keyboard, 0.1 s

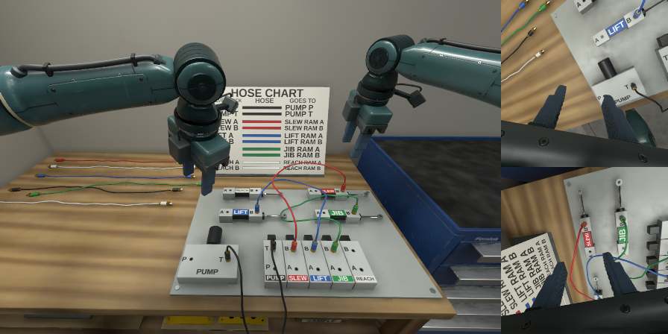R 254 260 479, -1 99 16, 3 16 -99, 50. L -105 260 340, -18 96 19, 69 27 -67, 50. Base. Head 0 34. Camera 1347, 0 56 83, 100 0 0

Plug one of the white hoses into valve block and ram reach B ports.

R> a5 r3 q1 l2 L> a12 r3 w6 k2 e1 j2
